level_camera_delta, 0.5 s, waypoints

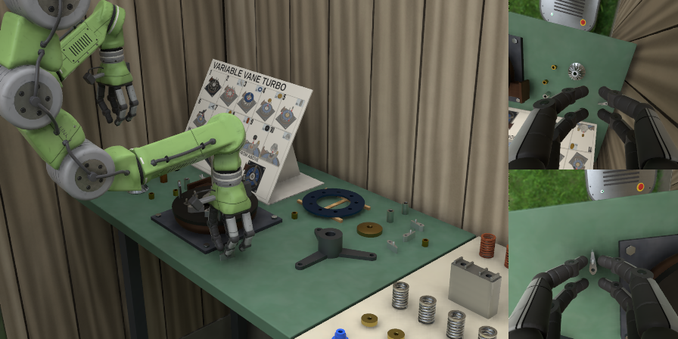R -72 746 1323, 0 100 0, -57 0 82, 13, tips 18 -14 147, 18 14 147, -18 15 147, -18 -15 147. L -366 587 1722, 0 100 0, -77 0 64, 13, tips 18 14 147, 18 -15 147, -18 -14 146, -18 14 147. Base. Camera 773, -1 40 92, 100 3 0

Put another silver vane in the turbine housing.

R500511499500500500493t500505500i500494500m500495500r500505500 L500500500t500500500i500500500m500500500r500500500
